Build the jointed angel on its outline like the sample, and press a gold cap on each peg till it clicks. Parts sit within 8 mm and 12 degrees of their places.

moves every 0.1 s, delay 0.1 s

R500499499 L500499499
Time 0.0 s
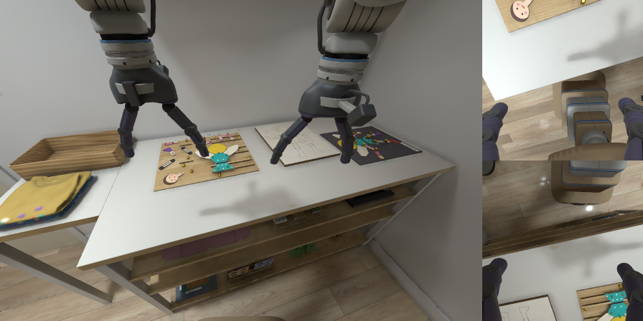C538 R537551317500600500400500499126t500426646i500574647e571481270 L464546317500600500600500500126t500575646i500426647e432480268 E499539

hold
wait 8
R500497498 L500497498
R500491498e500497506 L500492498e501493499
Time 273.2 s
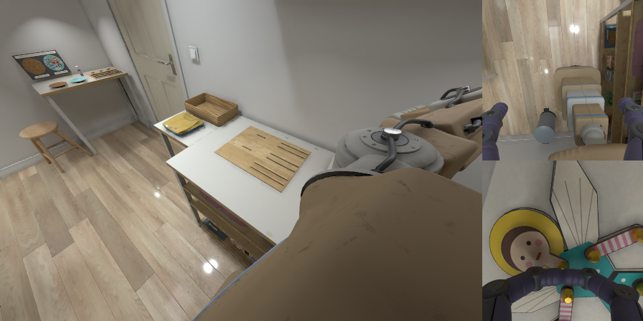C544 R635639358500600500477500403000t500494627i500505628e609538319 L407544263500600500565500576126t500575646i500426647e430476207 E450545

R501499499
R499493499
R490491498
R479491498
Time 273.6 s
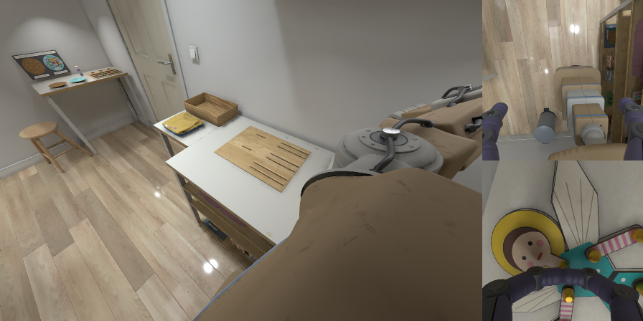C544 R634638358500600500477500403000t500495629i500505629e609536317 L407544263500600500565500576126t500575646i500426647e429476206 E450545

R477496497
R481502498
R489506499
R496507499
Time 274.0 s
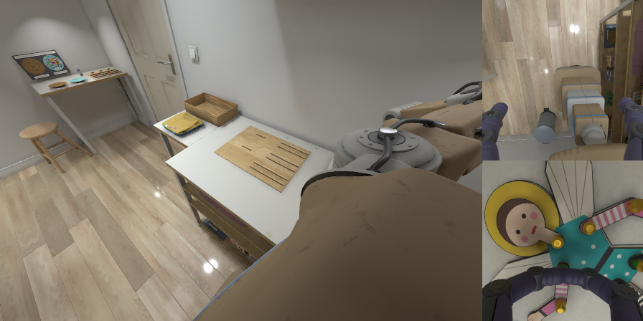C544 R626638358500600500477500403000t500495629i500505629e610535315 L407544263500600500565500576126t500575646i500426647e429476206 E450545

R500506499t500515489
R501508498
hold
hold
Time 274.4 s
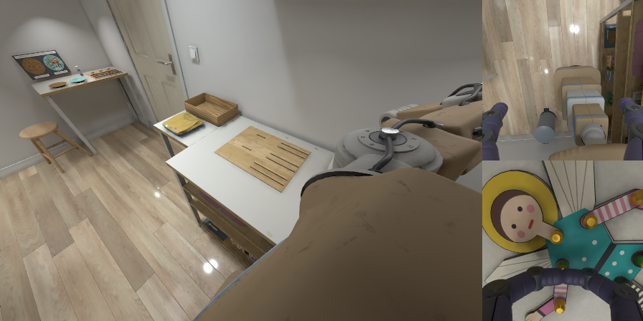C544 R626639358500600500477501403000t500494628i500505628e611536316 L407544263500600500565500576126t500575646i500426647e430476207 E450545

hold
hold
R500500499
R499493499
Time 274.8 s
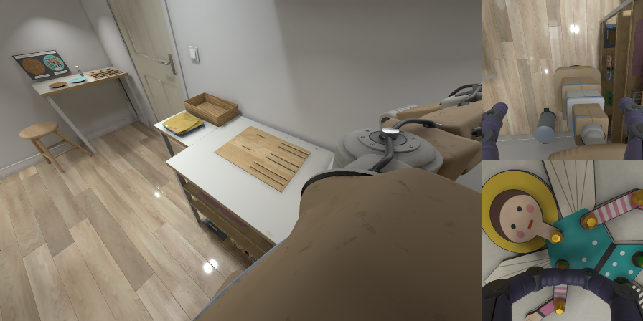C544 R625639358500600500477500403000t500494628i500505629e610536316 L407544263500600500565500576126t500575646i500426647e429476206 E450545

R493491501
R485490502
R476493503
R472497505e499505503
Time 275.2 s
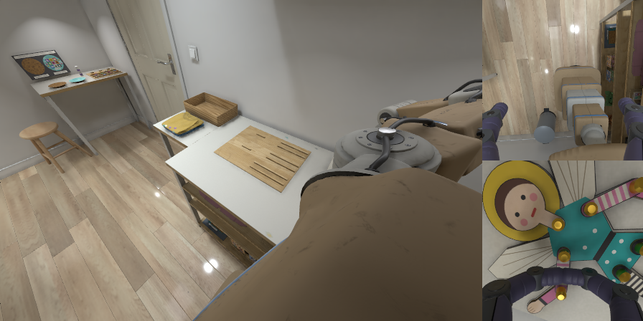C544 R619636359500600500477500403000t500494629i500504629e610533315 L407544263500600500565500576126t500575646i500426647e428476205 E450545

R477502505e498508505
R486505503e497504507
R493506501e498504505
R498506499t500512491i500480485e499505503
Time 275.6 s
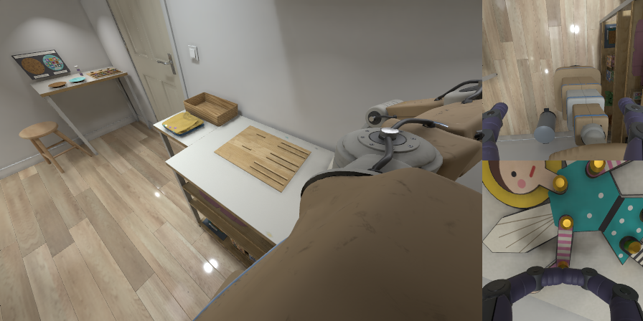C544 R612638361500600500477500403000t500494629i500504629e610535316 L407543263500600500565500576126t500575646i500426647e429476205 E450545

R500506499t500508494i500485490e498503505
R500508499t500513490i500478483e498504505
Rt500515490i500477482
R501506499
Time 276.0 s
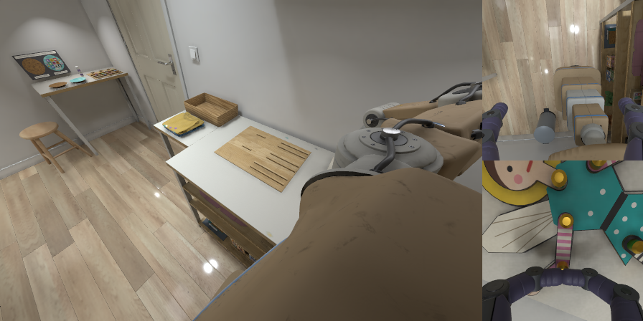C544 R612639362500600500477500403000t500494627i500505628e610536318 L407544263500600500565500576126t500575646i500426647e430476207 E450545

hold
Ri500476483
hold
hold
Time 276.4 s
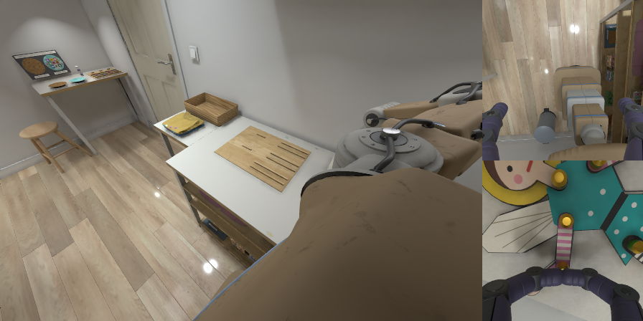C544 R612639362500600500477500403000t500494627i500505628e610536318 L407543263500600500565500576126t500575646i500426647e430476207 E450545

R501499499
R501492497
R502490487t500516490i500476482
R503491475t500516489
